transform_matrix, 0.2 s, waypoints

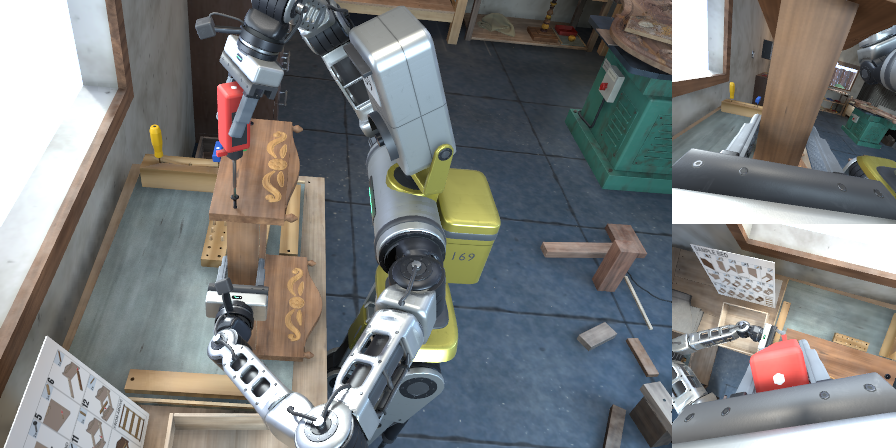R 374 58 629, 31 18 -93, 48 -88 0, 42. L 352 57 297, -2 -100 0, -100 2 0, 60. Base. Camera 282 883 1166, -9 -74 -67, -99 2 11
right matrix: 0.818 0.484 0.310 0.374 0.451 -0.875 0.177 0.058 0.357 -0.005 -0.934 0.629; gripper: 0.042
left matrix: 0.001 -1.000 -0.018 0.352 -0.005 0.018 -1.000 0.057 1.000 0.001 -0.005 0.297; gripper: 0.060
base: 0.000 0.000 0.000

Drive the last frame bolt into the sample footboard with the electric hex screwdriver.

right matrix: 0.818 0.484 0.311 0.374 0.450 -0.875 0.178 0.058 0.358 -0.005 -0.934 0.634; gripper: 0.032
left matrix: 0.004 -1.000 -0.027 0.351 -0.004 0.027 -1.000 0.057 1.000 0.004 -0.004 0.297; gripper: 0.049
